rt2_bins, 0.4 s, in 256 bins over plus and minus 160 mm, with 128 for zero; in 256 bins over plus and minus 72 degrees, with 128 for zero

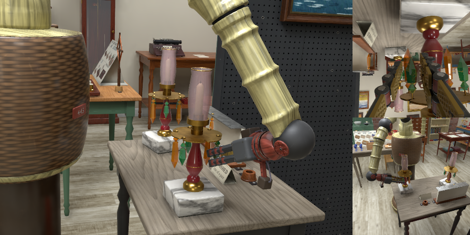R 542 127 154, -61 64 -46, -72 -69 0, 31. Base. Camera 683 -864 524, -25 93 -26, 96 27 6

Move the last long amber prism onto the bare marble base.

0 164 108 142 128 128 123 195 128 128 128
